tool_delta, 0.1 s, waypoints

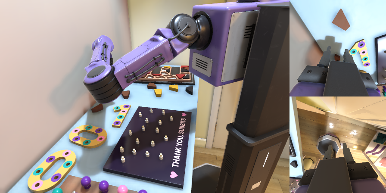R 558 330 1091, 0 100 0, 99 0 16, 33. L -193 392 804, 1 100 2, 65 1 -76, 43. Base. Camera 473, -3 49 87, 100 6 0

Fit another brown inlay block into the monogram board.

R500500500501500500500 L439511520500498478500 B500500500
